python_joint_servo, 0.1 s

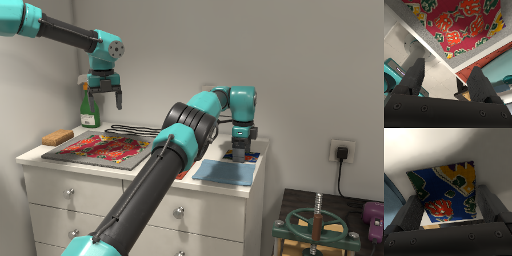R joints -14 70 32 -20 83 -86, 842 -123 12, 0 0 -100, 98 22 0, 93. L joints -14 23 94 -21 69 75, 598 248 183, 0 0 -100, 80 -60 0, 73. Camera -234 -588 485, 81 50 -31, 52 -85 -1
right.servo_j([-0.238, 1.226, 0.562, -0.347, 1.447, -1.496])
right.gripper.move(0.093)
left.servo_j([-0.236, 0.398, 1.644, -0.367, 1.210, 1.316])
left.gripper.move(0.073)

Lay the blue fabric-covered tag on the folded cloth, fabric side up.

right.servo_j([-0.235, 1.228, 0.568, -0.347, 1.439, -1.496])
right.gripper.move(0.085)
